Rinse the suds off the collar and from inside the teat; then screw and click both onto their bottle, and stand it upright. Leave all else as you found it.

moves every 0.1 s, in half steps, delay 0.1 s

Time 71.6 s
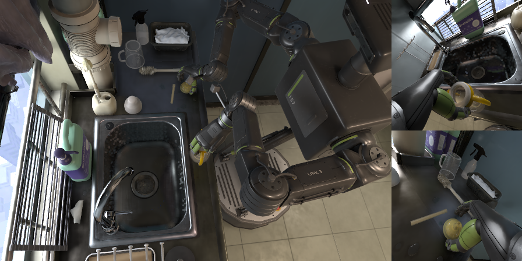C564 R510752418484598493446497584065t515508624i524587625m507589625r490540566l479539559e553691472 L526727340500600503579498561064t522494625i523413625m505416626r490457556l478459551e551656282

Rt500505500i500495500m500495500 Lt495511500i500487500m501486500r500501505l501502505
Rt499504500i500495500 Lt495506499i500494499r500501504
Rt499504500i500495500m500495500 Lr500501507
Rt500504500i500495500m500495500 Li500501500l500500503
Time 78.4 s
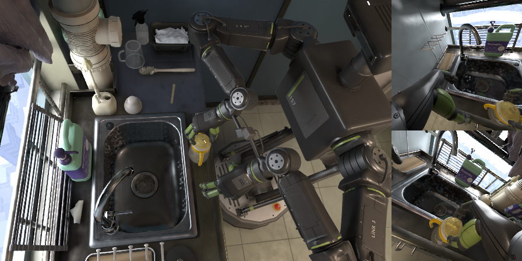C564 R523720341498599486400497494044t515516624i524574625m506575625r490543556l478542551e519675421 L533701304479590538575490565090t516505625i524401625m506400626r490460566l479461559e594655233

R501488501
hold
L503496503500500500500
R503496503
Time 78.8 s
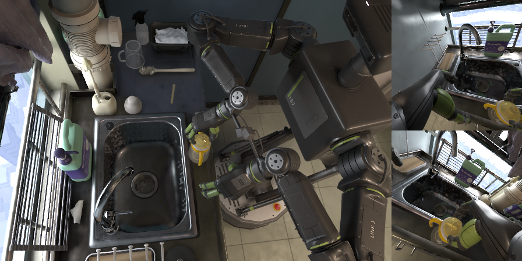C564 R523719341499599487400498494044t515516624i524574625m506575625r490543556l478542551e519674420 L532700304479590538575490565090t516505625i524401625m506400626r490460566l479461559e594655233

L501498501
hold
hold
R504498502500500503500
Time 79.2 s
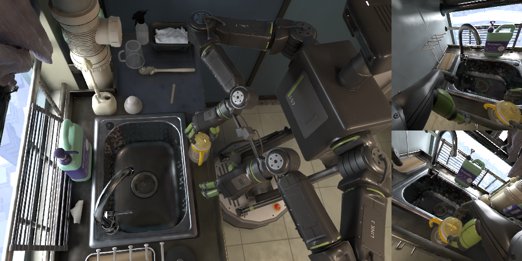C564 R523719341499599487400498494044t515516624i524574625m506575625r490543556l478542551e519674421 L532700304479590538575490565090t516505625i524401625m506400626r490460566l479461559e594655233

R504502502501500507500
R504504502
R504506502t501515498i499493499m500494499
Rt500505500i500498500m500498500
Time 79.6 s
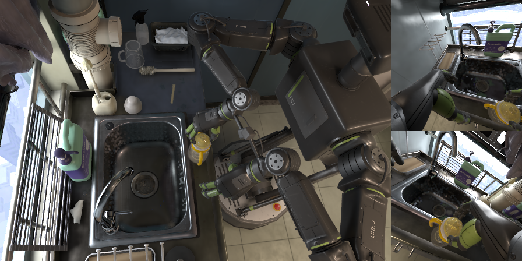C564 R523719341495599487400494494044t515516624i524574625m506575625r490543556l478542551e519675420 L532700304479590538575490565090t516505625i524401625m506400626r490460566l479461559e594655233

Rt500499500i500501500m500501500
Rt500497500i500503500m500503500
Rt500496500i500505500m500506500
Rt500492500i500511500m500511500r500498504l500499504
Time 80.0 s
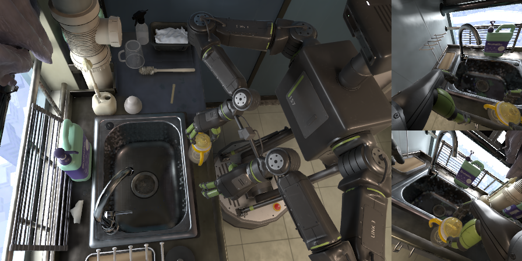C564 R523720341495599487400495494049t515512625i524576625m506577625r490543556l478542551e519675420 L532700304479590538575490565090t516505625i524401625m506400626r490460566l479461559e594655233

Rt500492499m500508500r500499504l500499503
Rt501494499r500498507l501498506
R501496501t500495500i499506500m500505500l500500503
R501480501t500495500i499507500m500507500r500500504l500500503
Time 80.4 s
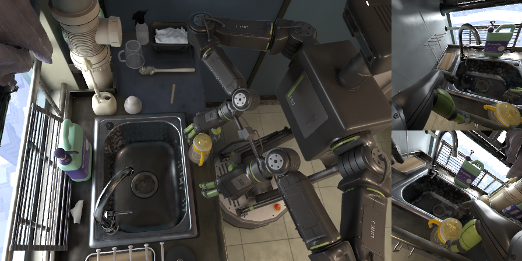C564 R523720341496599487400495494067t515504624i524586625m506586625r490541561l478540556e519675420 L532700304479590538575490565090t516505625i524401625m506400626r490460566l479461559e594655233

R501462501r500500502l500500502e499466499
R501448501i500503500r500500502e500444500 Le500496500
R501446504e501446504
R496460520r500500502l501500501e504470523
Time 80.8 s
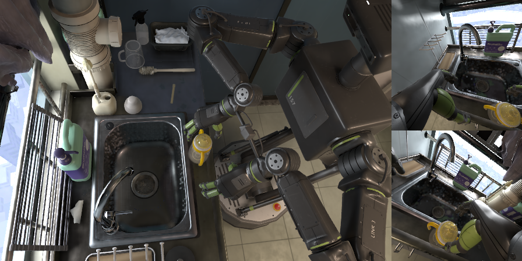C564 R523710341495599487400495494078t515500624i524593625m506593625r490541565l478540558e519666420 L532700304479590538575490565090t516505625i524401625m506400626r490460566l479461559e594655233

R491476541499500499500
R483488566496500498500
R480496582l500499501
R479500588497500500500
